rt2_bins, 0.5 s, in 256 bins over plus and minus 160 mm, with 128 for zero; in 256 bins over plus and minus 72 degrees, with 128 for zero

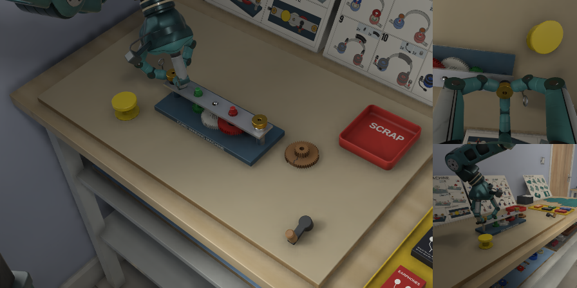R 491 -166 71, 1 -1 -100, 84 54 0, 21, tips 0 -20 135, 17 10 134, -15 9 134. Base. Camera -441 -454 894, 67 16 -72, 13 -99 -9

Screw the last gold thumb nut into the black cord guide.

0 127 128 128 128 128 115 243 128 124 130 132 130 131 124 130 131 128 128 128
